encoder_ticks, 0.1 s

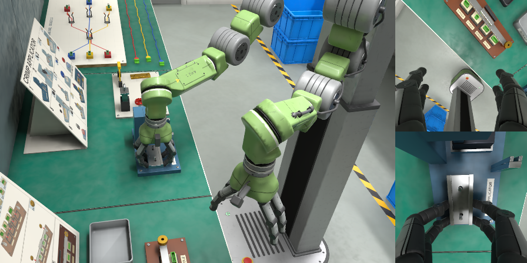R joints -33 21 27 42 141 112 -1, 515 70 832, 0 -5 -100, -100 5 0, 37, tips 18 -27 146, 18 27 146, -18 27 145, -18 -27 146. L joints 41 -21 85 48 119 149 -151, 386 462 997, -1 0 -100, 65 -76 0, 126, tips 18 74 147, 18 -74 147, -18 -74 147, -18 74 147. Torso joints 775. Base. Camera 682 970 1681, -24 -74 -62, -96 26 7
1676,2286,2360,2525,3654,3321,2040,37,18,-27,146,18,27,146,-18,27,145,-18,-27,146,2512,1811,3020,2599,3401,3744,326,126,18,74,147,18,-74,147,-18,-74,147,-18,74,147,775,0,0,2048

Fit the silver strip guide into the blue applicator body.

1675,2288,2355,2524,3657,3314,2045,21,18,-26,146,18,26,146,-18,26,145,-18,-26,146,2512,1812,3019,2598,3401,3744,326,126,18,74,147,18,-74,147,-18,-74,147,-18,74,147,775,0,0,2048
